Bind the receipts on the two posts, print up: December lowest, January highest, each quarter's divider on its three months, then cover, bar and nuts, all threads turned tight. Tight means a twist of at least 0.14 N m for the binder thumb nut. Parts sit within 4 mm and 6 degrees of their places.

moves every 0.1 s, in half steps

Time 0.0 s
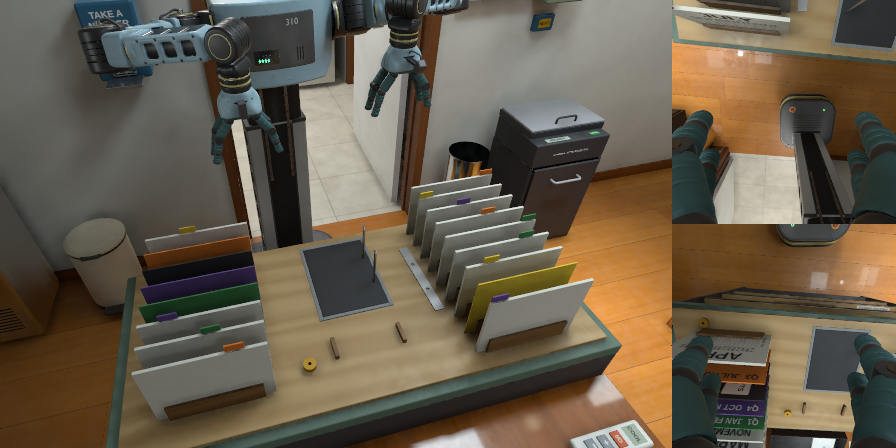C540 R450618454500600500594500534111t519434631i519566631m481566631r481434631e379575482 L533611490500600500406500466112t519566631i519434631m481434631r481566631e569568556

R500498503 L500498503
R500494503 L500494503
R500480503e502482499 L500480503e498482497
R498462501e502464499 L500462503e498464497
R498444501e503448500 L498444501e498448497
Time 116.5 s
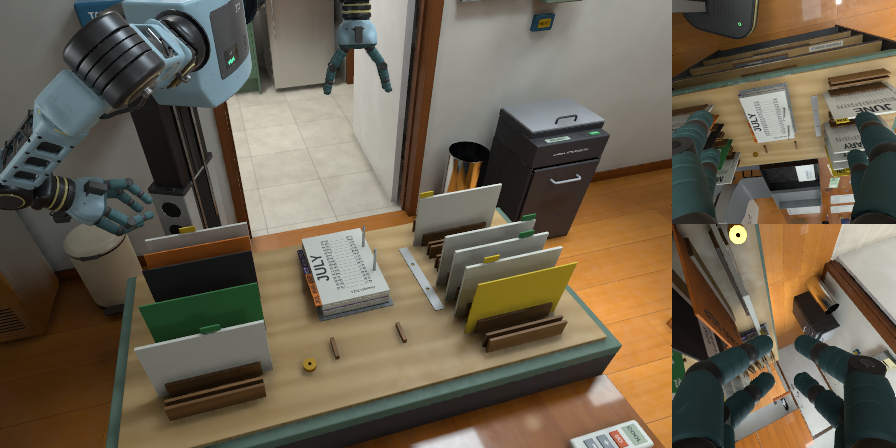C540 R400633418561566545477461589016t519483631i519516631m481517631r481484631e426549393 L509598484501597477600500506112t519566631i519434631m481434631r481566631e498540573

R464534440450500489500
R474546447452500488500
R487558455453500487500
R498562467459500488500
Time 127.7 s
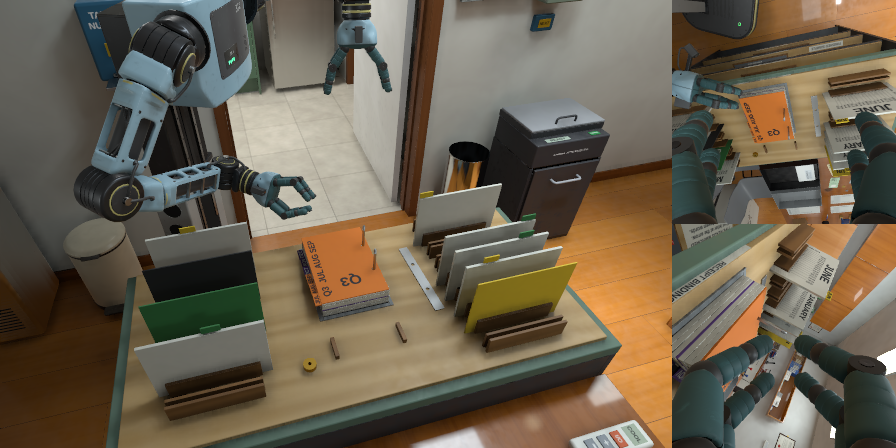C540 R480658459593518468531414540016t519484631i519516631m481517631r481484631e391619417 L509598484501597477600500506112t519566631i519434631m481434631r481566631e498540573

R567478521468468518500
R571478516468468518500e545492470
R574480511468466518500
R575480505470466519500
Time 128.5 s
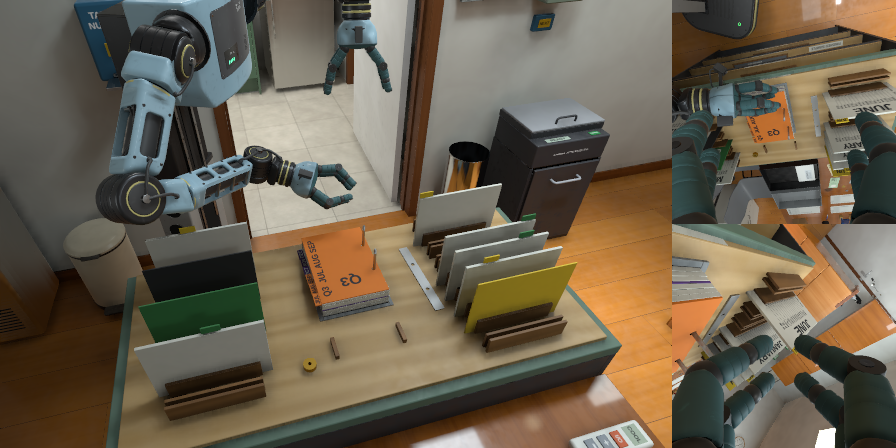C540 R505653461595532494524441577016t519484631i519516631m481517631r481484631e406615407 L509598484501597477600500506112t519566631i519434631m481434631r481566631e498540573

R574486483468466518500
R571484479470466519500
R568486475470466519500
R567486474470468519500
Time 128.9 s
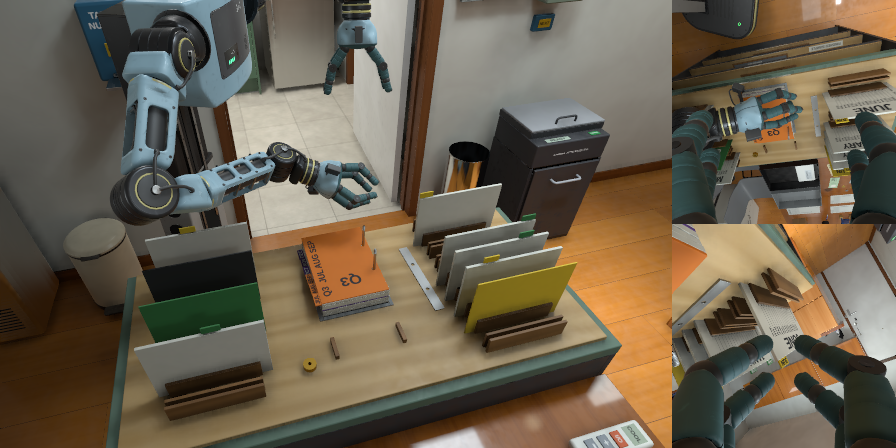C540 R517651458591542506513459590016t519484631i519516631m481517631r481484631e415610402 L509598484501597477600500506112t519566631i519434631m481434631r481566631e498540573

R565486473470468519500
R562488473470468519500
R559488472470468519500
R556488475470468519500
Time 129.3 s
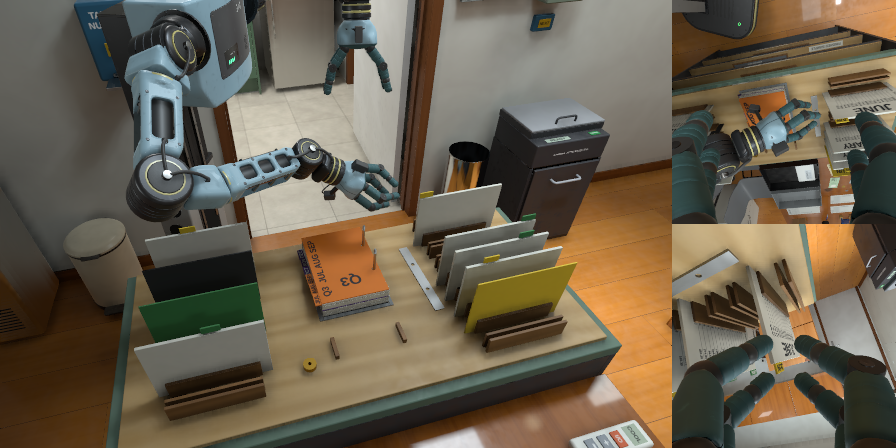C540 R528649454584553513500476597016t519484631i519516631m481517631r481484631e425603398 L509598484501597477600500506112t519566631i519434631m481434631r481566631e498540573

R554488479471468521500
R552490483471468521500
R549492489471470521500
R541494495474474519500
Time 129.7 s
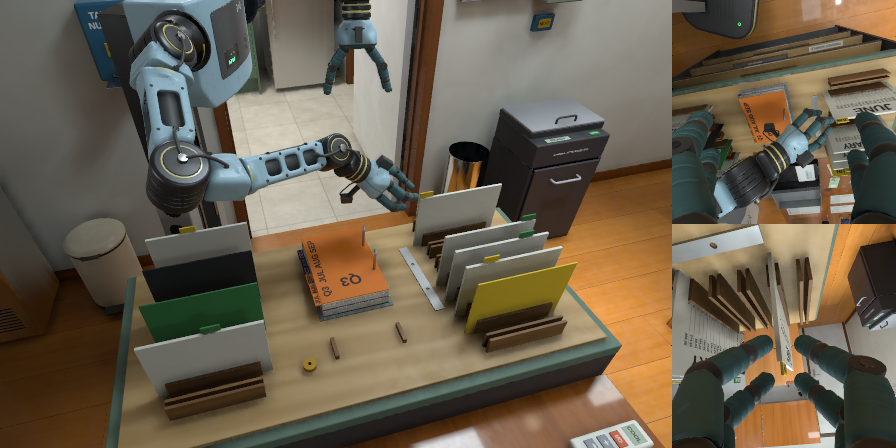C540 R537648450575564518484492598016t519484631i519516631m481517631r481484631e435597397 L509598484501597477600500506112t519566631i519434631m481434631r481566631e498540573

R532496499479480515500
R518496502487486509500
hold
hold
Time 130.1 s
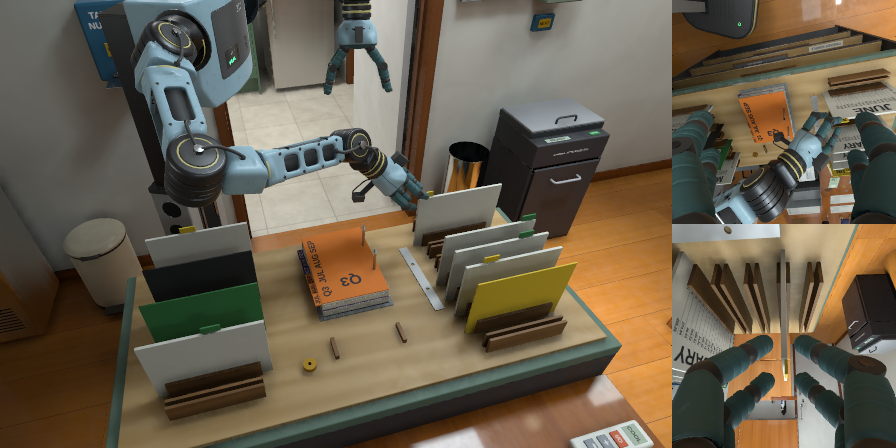C540 R541648450568571518475499597016t519484631i519516631m481517631r481484631e440595399 L509598484501597477600500506112t519566631i519434631m481434631r481566631e498540573

hold
R498500504
hold
R501502504
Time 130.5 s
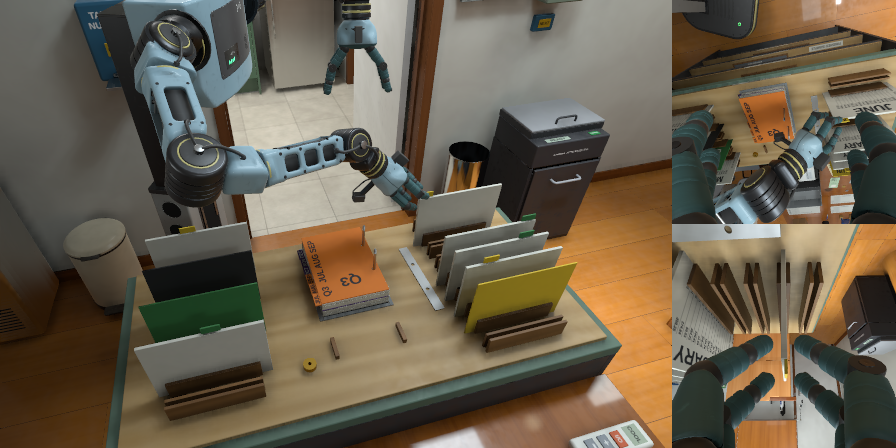C540 R541648450568571518474500597016t519484631i519516631m481517631r481484631e441595399 L509598484501597477600500506112t519566631i519434631m481434631r481566631e498540573

R508508504
R517518507
R527528510497500500500
R531532512
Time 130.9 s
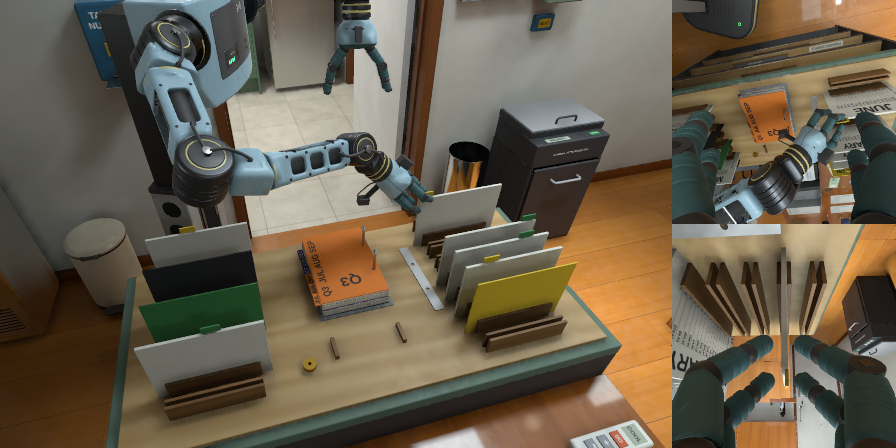C540 R545652451568571518474500597016t519484631i519516631m481517631r481484631e443597400 L509598484501597477600500506112t519566631i519434631m481434631r481566631e498540573

R528530512
R521524509
R512514506
hold
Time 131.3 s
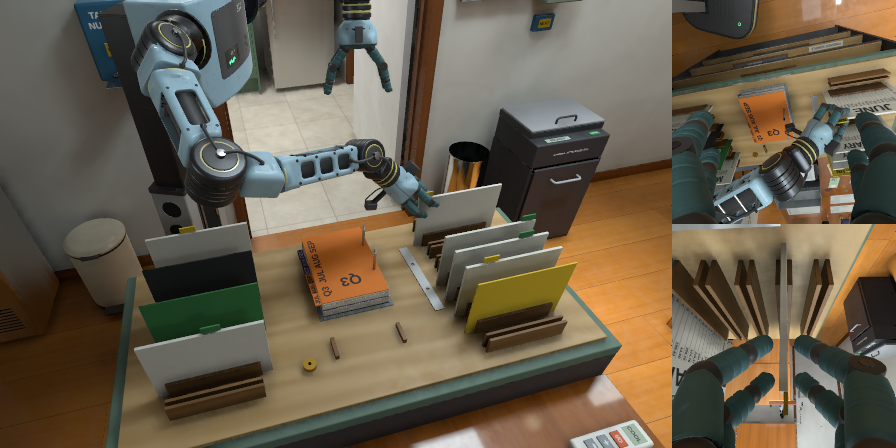C540 R548656452568571518474501597016t519484631i519516631m481517631r481484631e446600404 L509598484501597477600500506112t519566631i519434631m481434631r481566631e498540573

hold
Rt500505500i500495500m500495500r500506500
hold
R500498503t500505500r500506500
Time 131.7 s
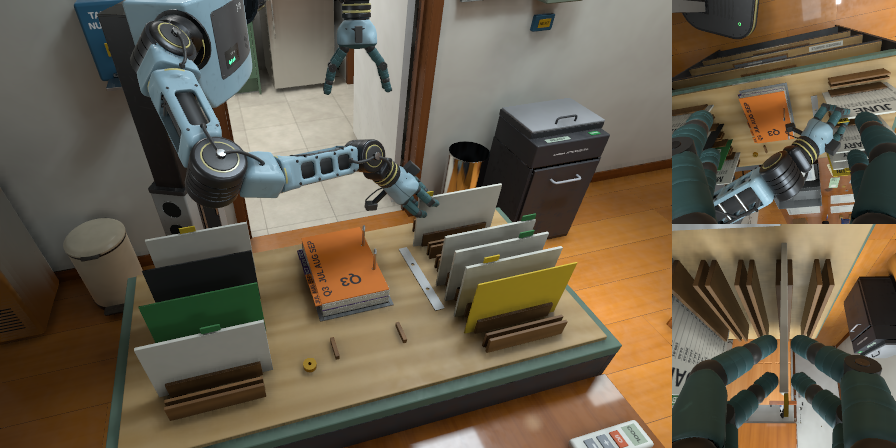C540 R548656452568571517474501597008t519488631i519513631m481513631r481488632e447600404 L509598484501597477600500506112t519566631i519434631m481434631r481566631e498540573

Rt500505500i500495500m500495500r500506500
Rt500505500i500495500m500495500r500506500
Rt500505500r500506500
Rt500505498i500492497m500492497r500510496
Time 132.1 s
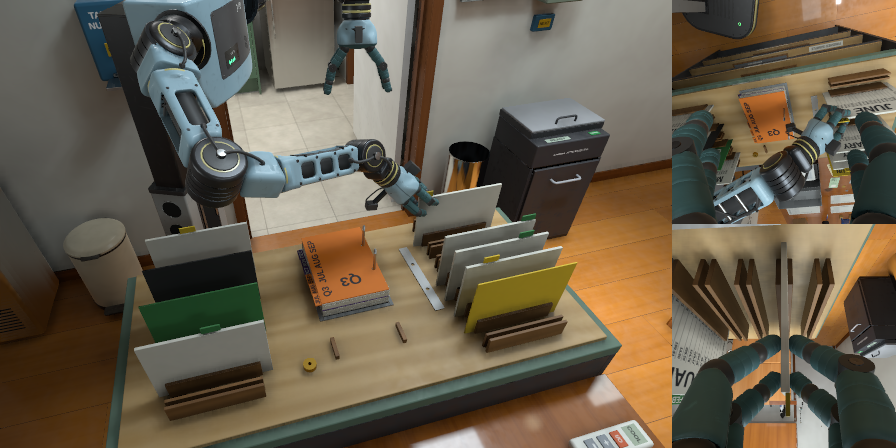C540 R549656452568571517474501597002t519492632i519511632m481511632r481492632e447600404 L509598484501597477600500506112t519566631i519434631m481434631r481566631e498540573

Rt500517490i500473484m500474485r500527483
Rt500527481i500460468m500460468r500540466
Rt500529478i500457462m500457462r500542461
R497494502t500528480
R497480502m500458463r500541462
R498458501
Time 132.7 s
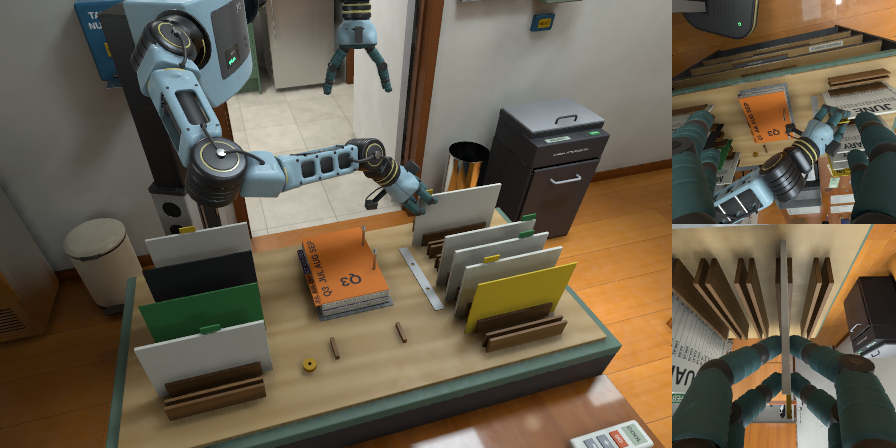C540 R549654452568571518474501597000t519494630i519509631m481509631r481494631e447600404 L509598484501597477600500506112t519566631i519434631m481434631r481566631e498540573

R498426501i500458463
R497404502502500499500
R490396503509506491500
R482406503517514483500
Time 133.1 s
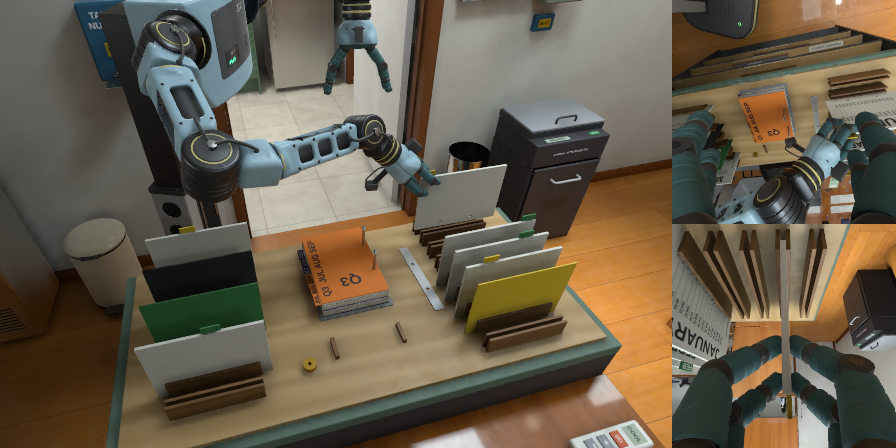C540 R548642452569570518475500597000t519494630i519509631m481509631r481494631e446595401 L509598484501597477600500506112t519566631i519434631m481434631r481566631e498540573

R474426502525522477500
R468446501530526473500
R466466500532526472500
R463480500533526471500
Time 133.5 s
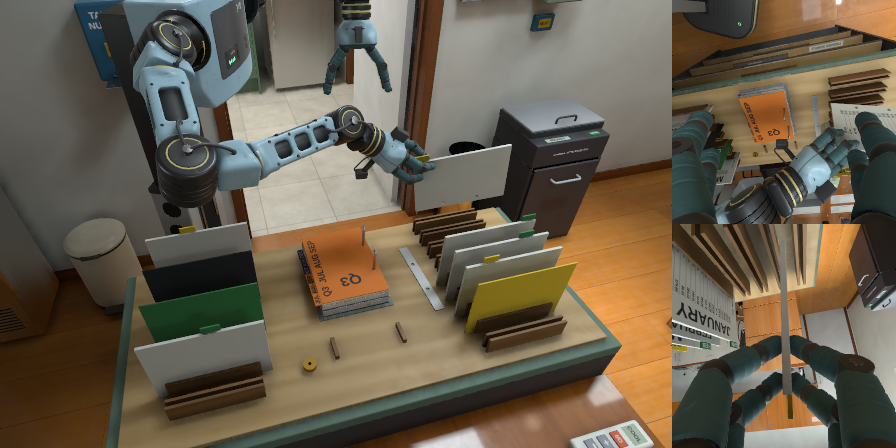C540 R543631451581556517489485598000t519494630i519509631m481509631r481494631e438594398 L509598484501597477600500506112t519566631i519434631m481434631r481566631e498540573

R460490499532526472500e445520493
R456498500532528472500e446524497
R453502500532528472500
R450508499535528473500
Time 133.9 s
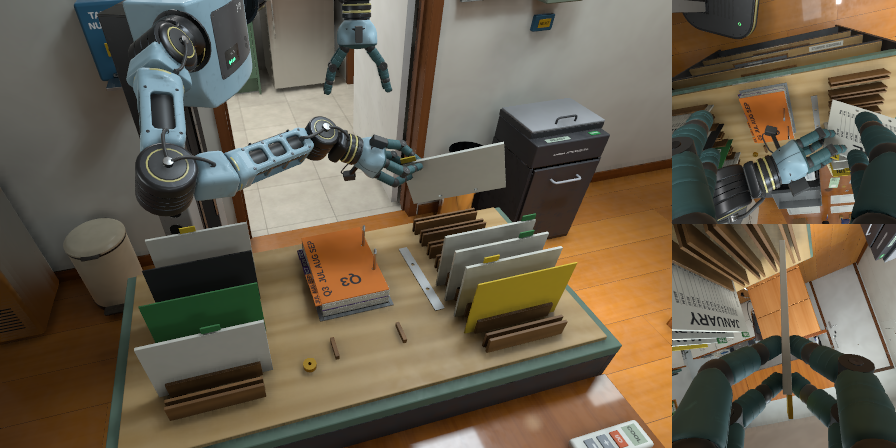C540 R537630450591540512501468595000t519494630i519509631m481509631r481494631e428598396 L509598484501597477600500506112t519566631i519434631m481434631r481566631e498540573

R449510497535528473500
R446512497533528474500
R443512497533528474500
R439514494533528474500
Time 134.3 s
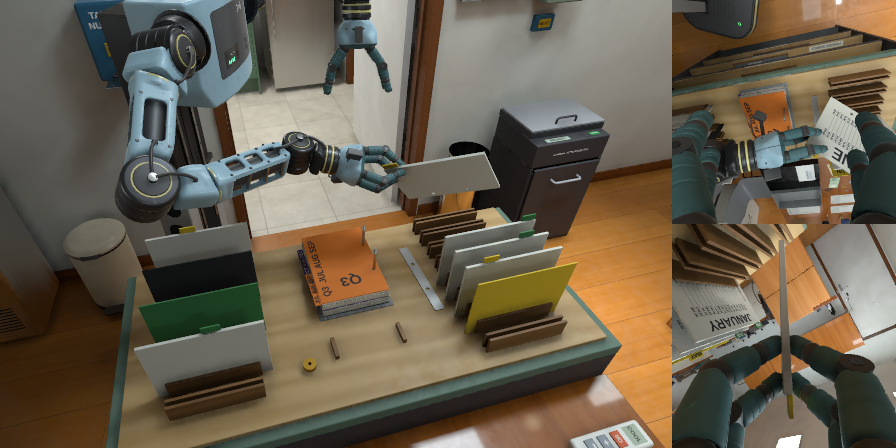C540 R528633449597525504510449586000t519494630i519509631m481509631r481494631e419604398 L509598484501597477600500506112t519566631i519434631m481434631r481566631e498540573

R438516496534528475500t500527482
R434516494534530475500
R432516495535530477500
R428518495535530477500
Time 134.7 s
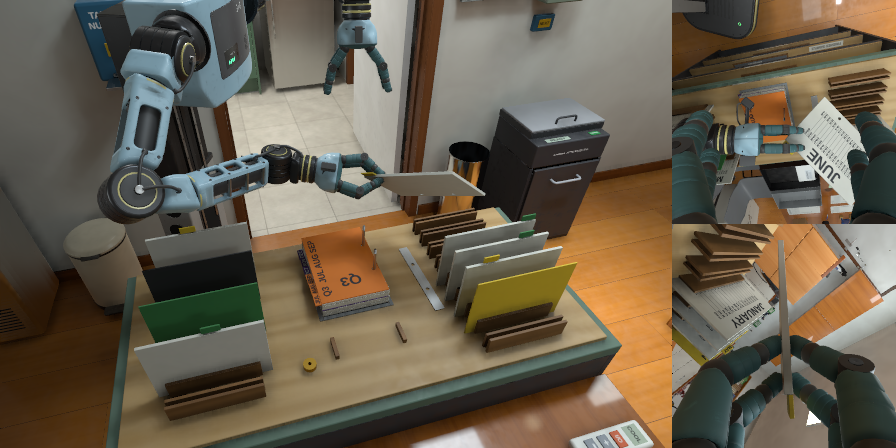C540 R517635447599513491516432571000t519494630i519509631m481509631r481494631e409610402 L509598484501597477600500506112t519566631i519434631m481434631r481566631e498540573

R428518495535528477500
R425520495535528477500e454522528
R422520495535528477500e458518528
R422522495536528479500
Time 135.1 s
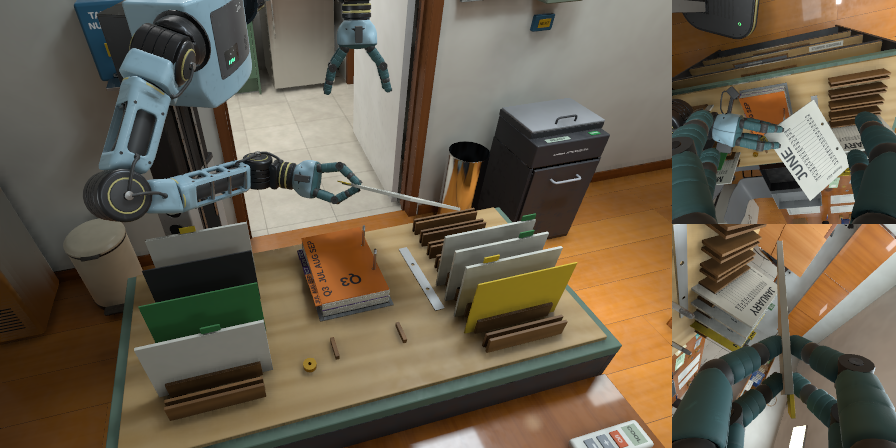C540 R505639446597505477517417553000t519494630i519509631m481509631r481494631e400613407 L509598484501597477600500506112t519566631i519434631m481434631r481566631e498540573

R420524496536528479500
R420526496536528479500
R422530497538528480500
R424532498536528481500
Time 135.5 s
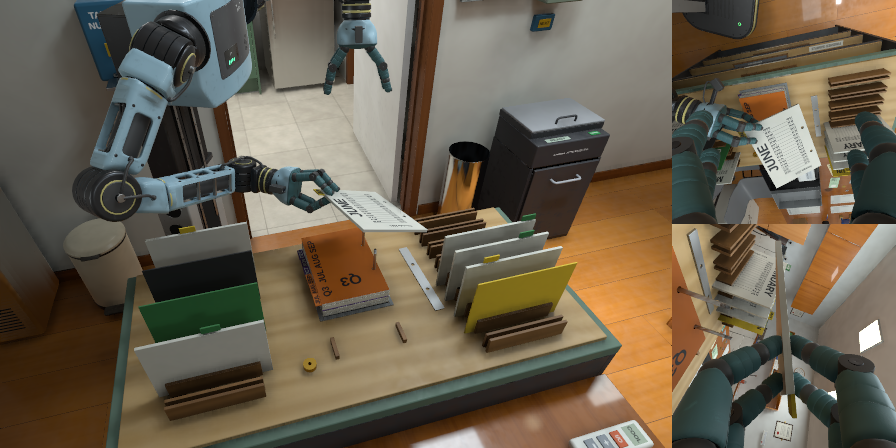C540 R492643444593501463514406531000t519494630i519509631m481509631r481494631e393615412 L509598484501597477600500506112t519566631i519434631m481434631r481566631e498540573

R430534499534526483500
R438534500530524483500
R458538500521518488500
R477538502513510493500
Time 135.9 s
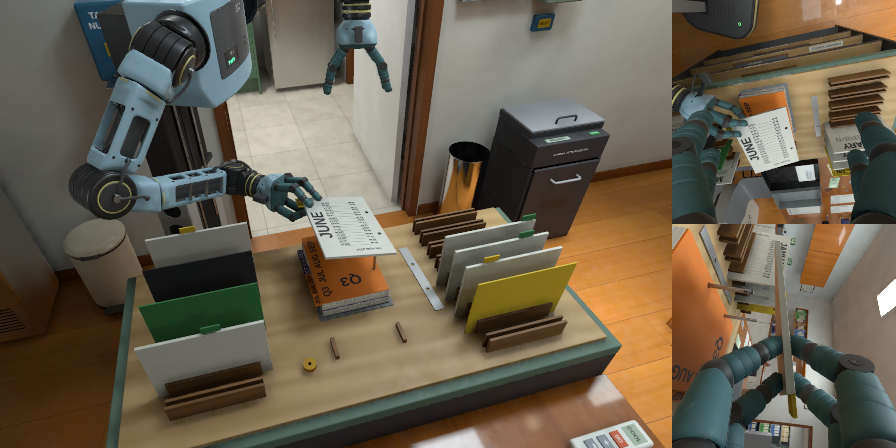C540 R482649443587501452508401513000t519494630i519509631m481509631r481494631e388618417 L509598484501597477600500506112t519566631i519434631m481434631r481566631e498540573

R491528501t500526483i500458462m500458462
hold
R498504501
hold
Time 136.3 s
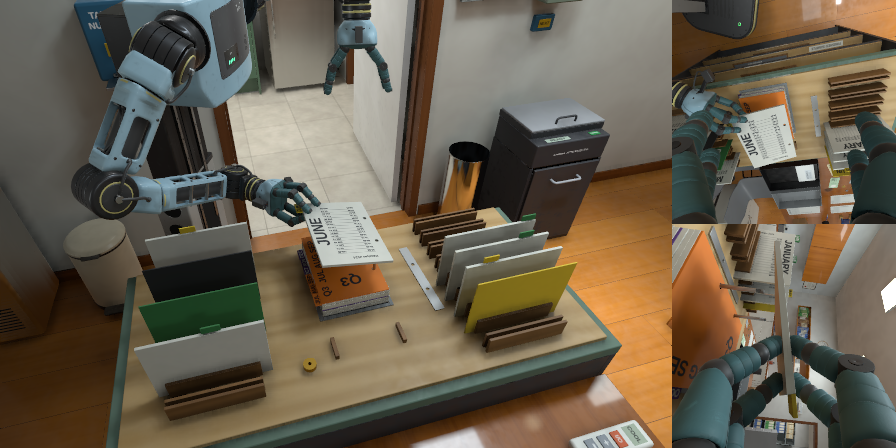C540 R482652443587502451508401511000t519494630i519509631m481509631r481494631e388619419 L509598484501597477600500506112t519566631i519434631m481434631r481566631e498540573

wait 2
R498500501500502500500
R498504501503502500500
R498508501
R497512502503502500500
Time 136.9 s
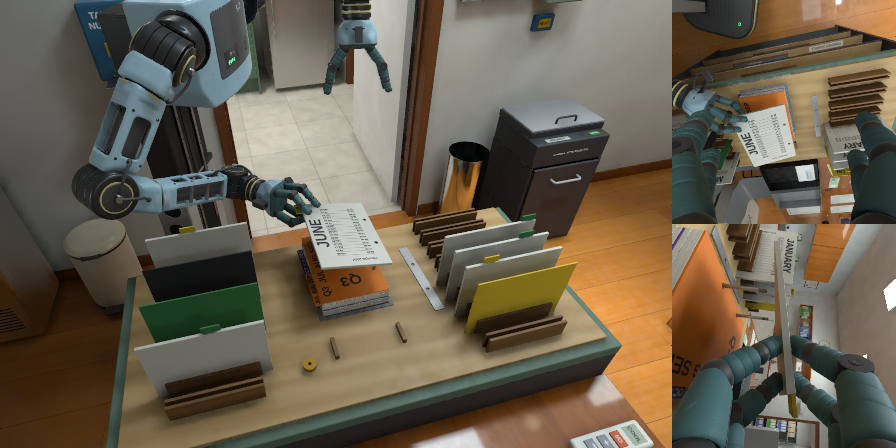C540 R482653443587503450509401510000t519494630i519509631m481509631r481494631e388619419 L509598484501597477600500506112t519566631i519434631m481434631r481566631e498540573

R497512502
R498510504
R500510503
R500514503
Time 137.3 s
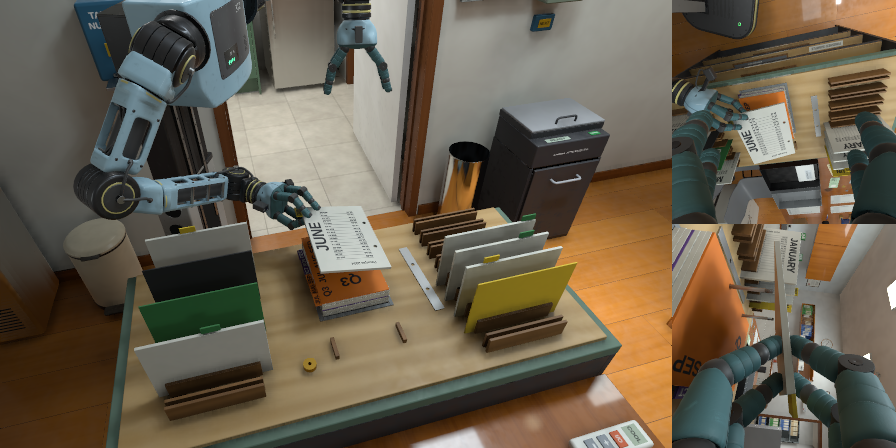C540 R482655443586503450509401509000t519494630i519509631m481509631r481494631e388620420 L509598484501597477600500506112t519566631i519434631m481434631r481566631e498540573

R497524502
R497534502
R497542502
R497540502
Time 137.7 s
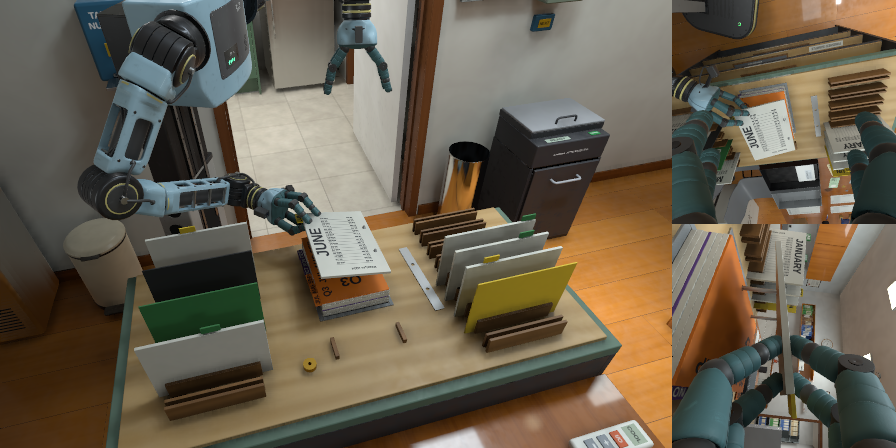C540 R482660443586503450509401509000t519494630i519509631m481509631r481494631e388622422 L509598484501597477600500506112t519566631i519434631m481434631r481566631e498540573

R497530502i500457461m500457461
hold
hold
hold
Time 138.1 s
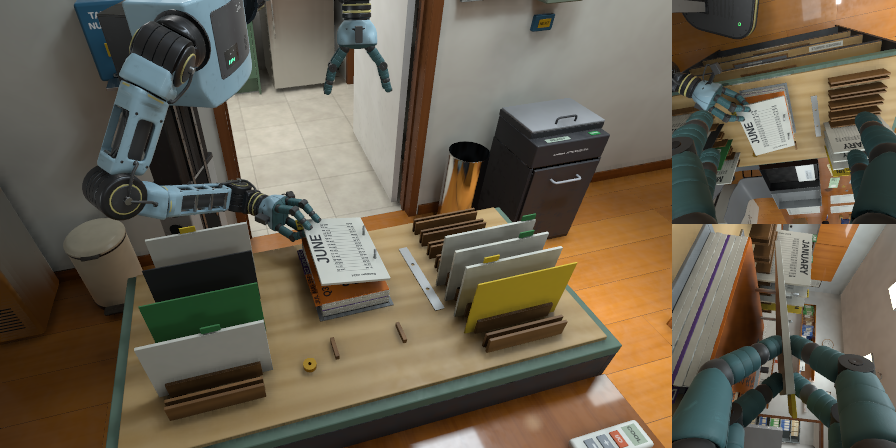C540 R482664443586503450509401509000t519494630i519509631m481509631r481494631e389623424 L509598484501597477600500506112t519566631i519434631m481434631r481566631e498540573

hold
Rt500520488i500465473m500464473r500534474
Rt500507496i500486493m500486493r500513493
R498496501t500499500i500501500m500501500r500499500
Rt500497500i500503500m500503500r500497500
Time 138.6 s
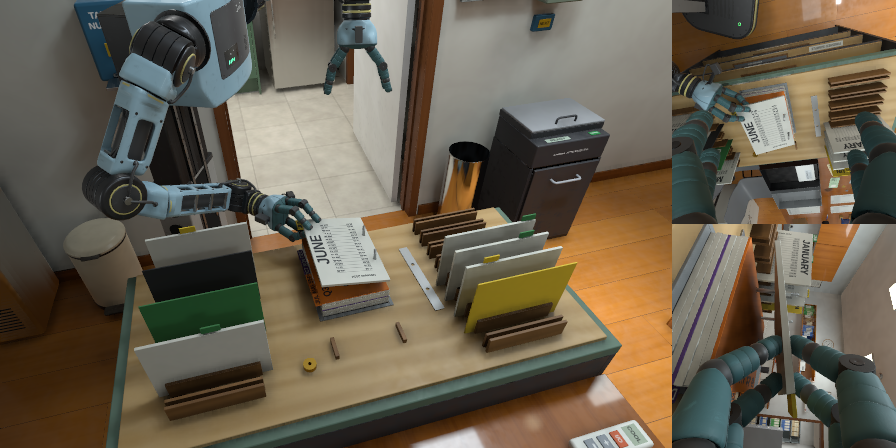C540 R482664443586503450509401509000t519493630i519510631m481510631r481493631e389623424 L509598484501597477600500506112t519566631i519434631m481434631r481566631e498540573

Rt500495500i500505500m500505500r500496500
Rt500492501i500506500m500507500r500491500
Ri500506500m500505500r500491499
Rt500495501i500503500r500492499
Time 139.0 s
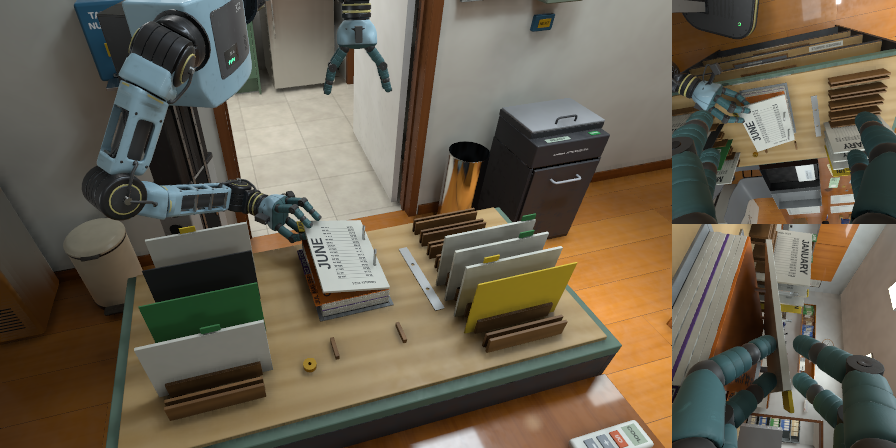C540 R482664443586503450509401509014t519485631i519516631m481516631r481484632e389623424 L509598484501597477600500506112t519566631i519434631m481434631r481566631e498540573

hold
Ri500499500r500498499
R498496501r500500499
Rt500503499i500495499m500495499r500504499
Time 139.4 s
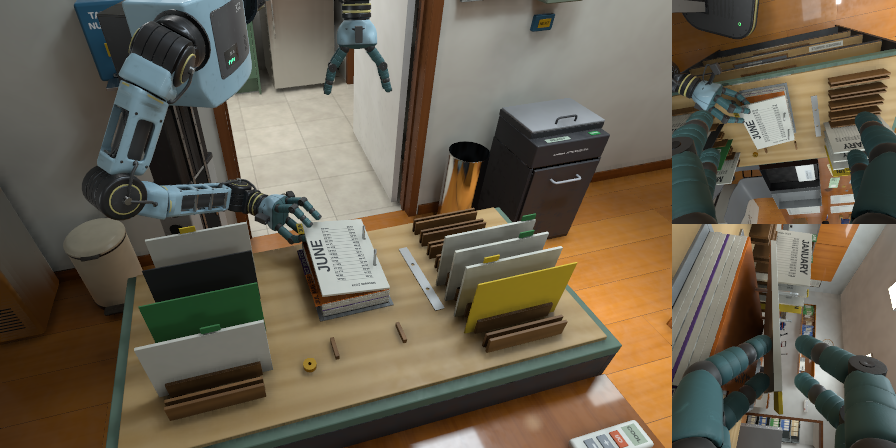C540 R482664443586503450509401509017t519483631i519517631m481517631r481479631e389623424 L509598484501597477600500506112t519566631i519434631m481434631r481566631e498540573

R495496504t500508497i500488496m500488496r500512497
R478496511t500513495i500482492m500482492r500519493
R457496519t500510496i500486493m500486493r500516494
R440498526t500505499i500493497m500494498r500508498
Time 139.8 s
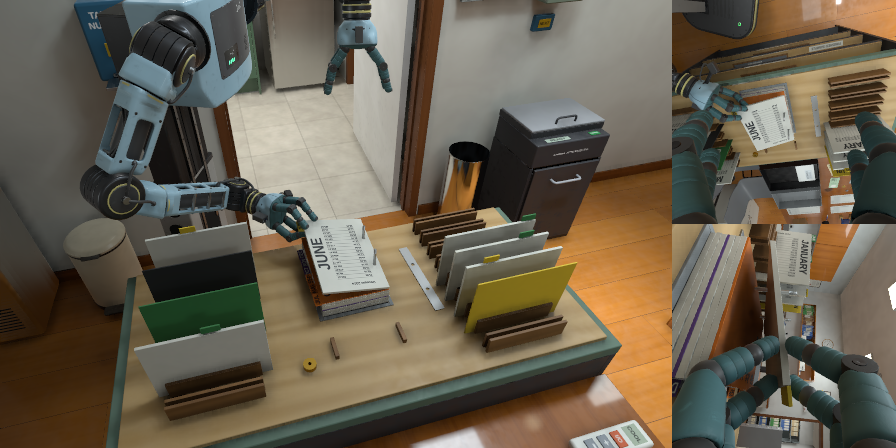C540 R480663444586503450509401509001t519490629i519508628m481507627r481488628e388622423 L509598484501597477600500506112t519566631i519434631m481434631r481566631e498540573

R433496531498498501500t500502500i500497499m500499500r500503499
R453486541492494506500t500498502i500503502m500502502r500499501
R487474551483490514500t500492502i500511504m500512504r500492503
R529462553476486522500t500492502m500511503r500493503
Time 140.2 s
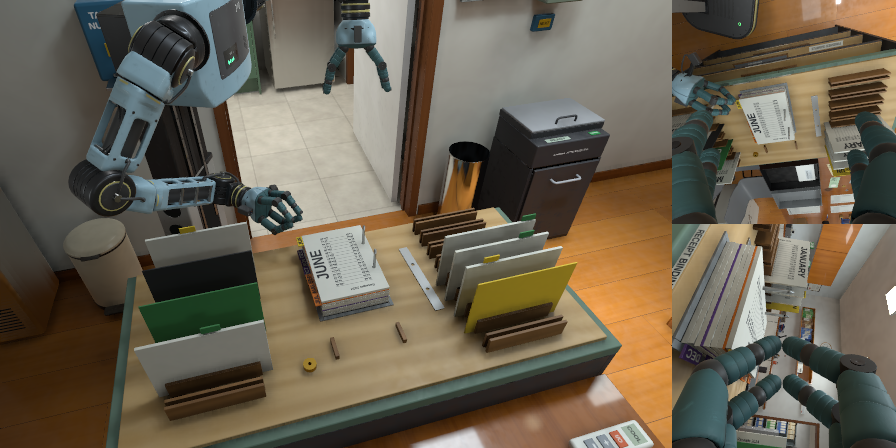C540 R471662450588504452512402513002t519489630i519508628m481508629r481489629e384621424 L509597484501597477600500506112t519566631i519434631m481434631r481566631e498540573

R557454552471482528500m500509502e517510500
R582450542471478531500
R598450530471476531500
R613450513471472528500
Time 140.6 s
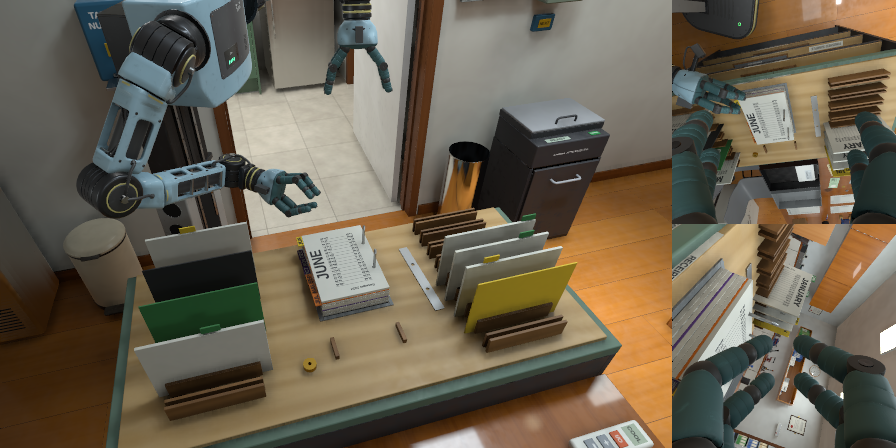C540 R483655458591513460526409531016t519483631i519516631m481517631r481484631e388623424 L509598484501597477600500506112t519566631i519434631m481434631r481566631e498540573

R624452497470470527500i500501500
R631456480472466523500
R635460465474466519500e581490444
R631464450476464515500e585470429
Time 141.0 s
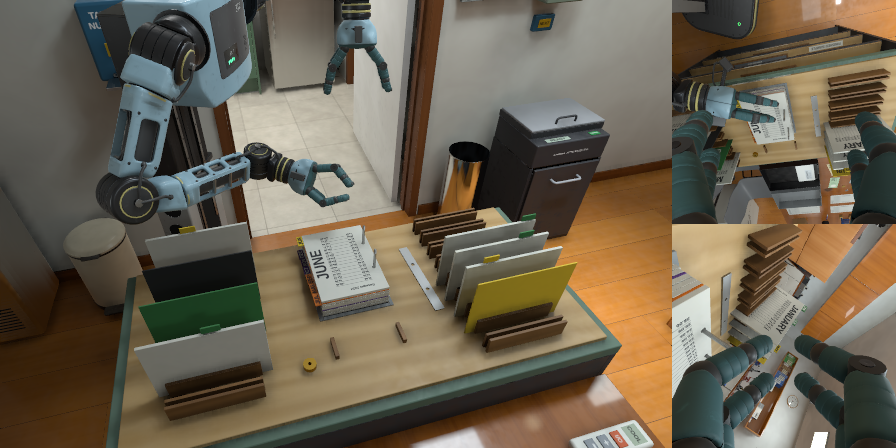C540 R505648456594520473531419550016t519483631i519516631m481517631r481484631e398624419 L509598485501597477600500506112t519566631i519434631m481434631r481566631e498540573

R626466436477462512500
R619470422477458509500
R612474412477456506500
R599478404478456504500
